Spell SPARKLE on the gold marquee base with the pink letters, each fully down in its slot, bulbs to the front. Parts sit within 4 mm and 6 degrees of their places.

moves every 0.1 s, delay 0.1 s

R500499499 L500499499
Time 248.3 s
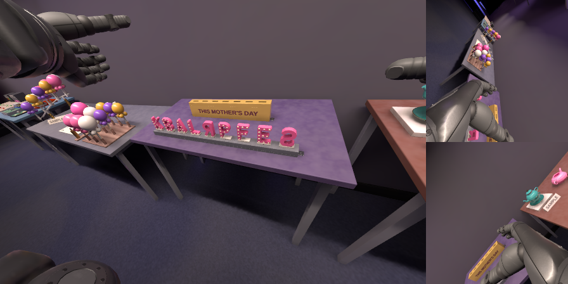C539 R552517288450507586586511550096t515488623i521606624m504606625r487607622l472604602e617553214 L454497329539504592589475463096t515512623i521394624m504394625r487393622l472396602e387504254 E536524

R500497498 L499497498
R499492497e498495498 L499492497e499493498
R498486497501500500500e497490495 L498486496501500499500e498485497
R498480496e496485491 L498481495e498476496
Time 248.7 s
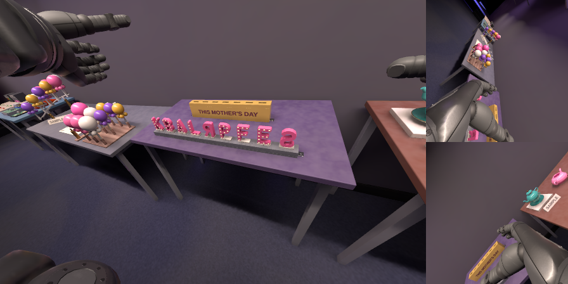C538 R553517288450507586586511549096t515488623i521606624m504606625r487607622l472604602e617553214 L454497330539504592589475463096t515512623i521394624m504394625r487393622l472396602e387505255 E536524

R499477497e495481489 L498478496e499470496
R500473498500500499500e494478488 L499473498e500466495
R500471499e494475489 L500470499e501465495
R500473499e494476490 L501472499e501467495
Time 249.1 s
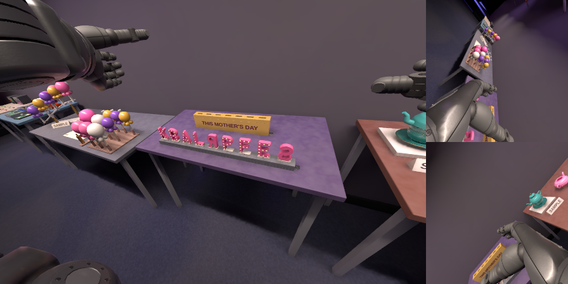C536 R557519294450506587587509549096t515488623i521606624m504606625r487607622l472604602e620558217 L459499336540503592589474462096t515512623i521394624m504394625r487393622l472396602e391506260 E536524

R500477499e495480490 L500476498501500500500e500469496
R500477499e495480490 L500477499e500469497
R500476499e495479490 L500477499e500469497
R501477499e495479490 L500477499e500469497
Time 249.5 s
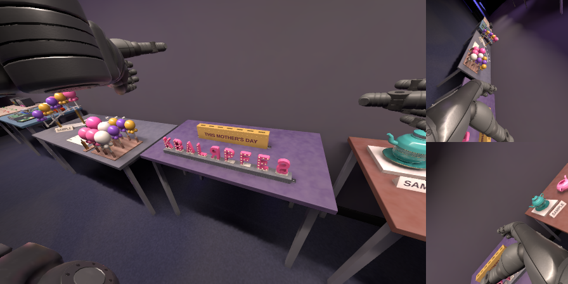C533 R562521300451507587587509549096t515488623i521606624m504606625r487607622l472604602e622561218 L464502343540502591589475461096t515512623i521394624m504394625r487393622l472396602e396505266 E536524

R501479499e495480490 L501478499e500470497
R501477500e495479492 L501476500e501470498
R501478500e495479492 L501478500e501471498
R501478500e495479493 L501478500e501472498
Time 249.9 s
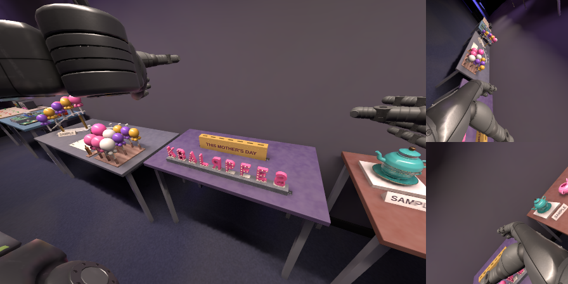C530 R567524305451507587587509548096t515488623i521606624m504606625r487607622l472604602e624564220 L468504349541502591589475461096t515512623i521394624m504394625r487393622l472396602e400504271 E536524

R501479500e496480493 L501479500e501472498
R501479500e496480494 L501478500e501473498
R501479500e496480494 L501479500e501474499
R501480500e496481495 L501479501499500501500e501474499
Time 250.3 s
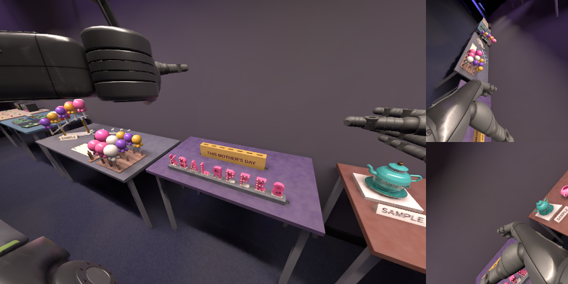C528 R570526310451506587587509548096t515488623i521606624m504606625r487607622l472604602e625566222 L472506354541502591588475461096t515512623i521394624m504394625r487393622l472396602e404503275 E536524

R501479500e496481495 L501479501e501474499
R501478501500500501500e496480496 L501477500e501474499
R501478501e496479496 L502477500e501474499
R501479500e497480497 L502479501e501475500
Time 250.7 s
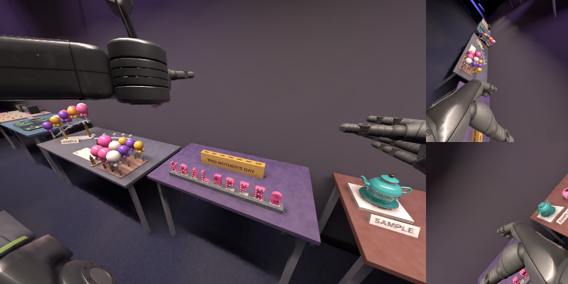C527 R573527314451506587587510548096t515488623i521606624m504606625r487607622l472604602e626568223 L475507358541503591589475461096t515512623i521394624m504394625r487393622l472396602e407502278 E536524

R502480500e497481497 L501480501e501476500
R502479501e497481498 L501479501e501476500
R501481501e497482498 L501480500e501476500
R501485500e497485497 L502484500e501476501
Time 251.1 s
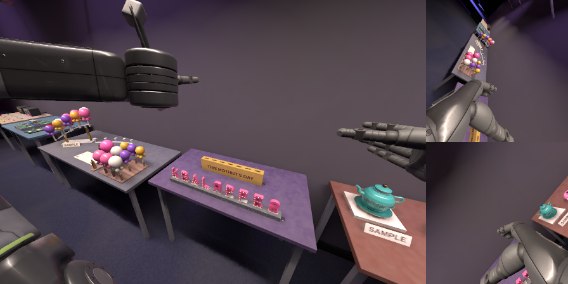C526 R575528317452506587587510548096t515488623i521606624m504606625r487607622l472604602e627569225 L477508361541503591589475461096t515512623i521394624m504394625r487393622l472396602e410502281 E536524

R501490500499500500500e498490498 L502490500e501482502
L502495501
hold
hold
